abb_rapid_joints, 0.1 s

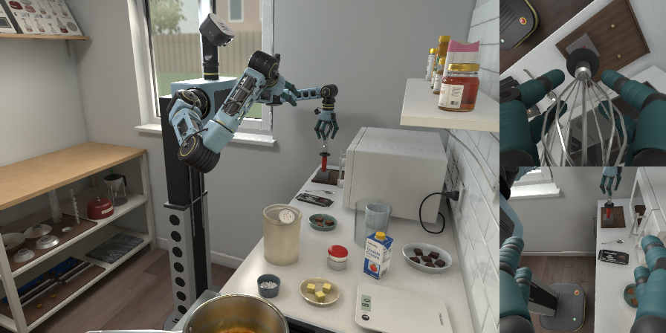R joints 54 47 -15 117 124 -90 71, 364 -106 501, -11 87 -48, 99 6 -12, 112, tips 19 -66 131, 19 66 131, -19 66 131, -19 -66 131. L joints 38 75 -31 97 -101 100 69, 442 446 236, 0 0 -100, 59 81 0, 35, tips 19 26 131, 19 -25 131, -19 -25 131, -19 25 131. Torso joints 888. Base. Camera 738 -1212 650, -37 87 -33, 92 39 -1
T_ROB_R: MoveAbsJ [54.1,46.6,-15.1,116.7,123.8,-89.9,70.8], vmax, fine, tool0;
T_ROB_R: g_MoveTo 111.7;
T_ROB_R: Set_thumb [18.6,-65.8,131.2];
T_ROB_R: Set_index [18.6,65.7,131.2];
T_ROB_R: Set_middle [-18.6,65.7,131.2];
T_ROB_R: Set_ring [-18.6,-65.7,131.2];
T_ROB_L: MoveAbsJ [38.0,74.7,-30.6,97.4,-101.2,99.8,69.1], vmax, fine, tool0;
T_ROB_L: g_MoveTo 34.7;
T_ROB_L: Set_thumb [18.6,25.5,130.7];
T_ROB_L: Set_index [18.6,-25.4,130.9];
T_ROB_L: Set_middle [-18.6,-24.9,130.7];
T_ROB_L: Set_ring [-18.6,25.3,130.8];
Set_torso [887.6];
Set_base [0.0,0.0,0.0];

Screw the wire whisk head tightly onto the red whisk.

T_ROB_L: MoveAbsJ [36.9,74.2,-29.2,97.3,-101.6,100.3,106.3], vmax, fine, tool0;
T_ROB_L: g_MoveTo 34.4;
T_ROB_L: Set_thumb [18.6,25.3,130.7];
T_ROB_L: Set_index [18.6,-25.9,130.9];
T_ROB_L: Set_middle [-18.6,-24.7,130.7];
T_ROB_L: Set_ring [-18.6,25.0,130.7];
Set_base [-0.1,0.0,0.0];
